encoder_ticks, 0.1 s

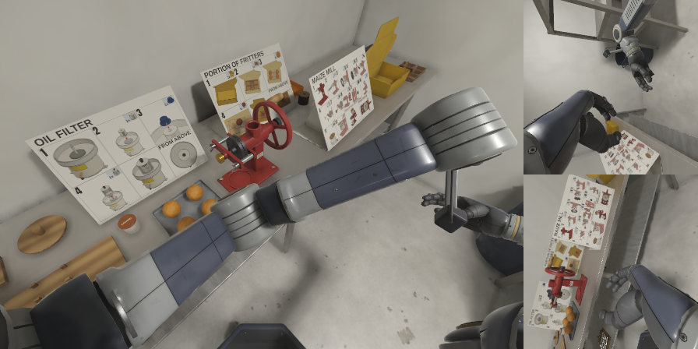R joints 90 50 -61 57 110 -91 21, 421 -448 981, 13 99 -8, 84 -16 -53, 42, tips 15 18 124, 24 75 125, 6 76 125, -10 40 66, -21 39 59. L joints -42 73 -39 69 16 -80 -25, 422 -323 1166, 68 -2 -73, 1 100 -1, 30, tips 15 -25 124, 23 -69 126, 6 -70 125, -10 -40 66, -22 -39 60. Torso joints 620. Base. Head 0 50. Camera 110 -4 1477, 64 0 -77, 0 -100 0
3077,2621,1356,2695,3298,1011,2286,42,15,18,124,24,75,125,6,76,125,-10,40,66,-21,39,59,1572,2882,1608,2832,2234,1133,1758,30,15,-25,124,23,-69,126,6,-70,125,-10,-40,66,-22,-39,60,620,0,0,2048,2049,2616

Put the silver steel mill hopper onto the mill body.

3077,2621,1357,2694,3299,1010,2285,43,15,18,124,24,75,125,6,76,125,-10,40,66,-21,40,59,1650,2815,1612,2981,2244,1070,1741,30,15,-24,124,23,-69,126,6,-70,125,-10,-40,66,-21,-39,59,620,0,0,2048,2049,2616
